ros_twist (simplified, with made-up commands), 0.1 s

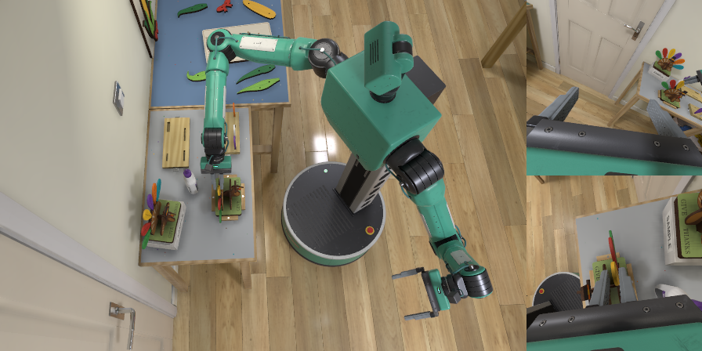R 582 -160 191, 25 45 -85, 87 -50 -1, 15. L 319 521 403, 82 -35 -45, -29 -94 20, 110. Base. Camera 776 442 1734, -22 -33 -92, -85 53 1

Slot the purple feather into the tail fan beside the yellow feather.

right_twist: {linear: {x: -0.077, y: -0.103, z: 0.111}, angular: {x: 0.00, y: 0.00, z: 0.00}}
right_gripper: {position: 0.015}
left_twist: {linear: {x: 0.000, y: 0.000, z: 0.000}, angular: {x: 0.00, y: 0.00, z: 0.00}}
left_gripper: {position: 0.110}
cmd_vel: {linear: {x: 0.000, y: 0.000}, angular: {z: 0.00}}
